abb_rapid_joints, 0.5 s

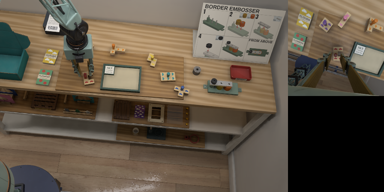R joints 48 47 117 0 16 -46, 482 -505 92, 0 0 -100, -4 -100 0, 40. Torso joints 284. Base. Camera -320 -619 1375, 44 -11 -89, -14 -99 5
MoveAbsJ [48.1,47.3,116.9,-0.5,16.0,-45.6], vmax, fine, tool0;
g_MoveTo 39.6;
Set_torso [284.2];
Set_base [0.0,0.0,0.0];

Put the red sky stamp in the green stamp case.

MoveAbsJ [48.1,49.9,117.0,-0.3,12.9,-45.7], vmax, fine, tool0;
g_MoveTo 27.6;
Set_base [0.0,0.2,0.0];
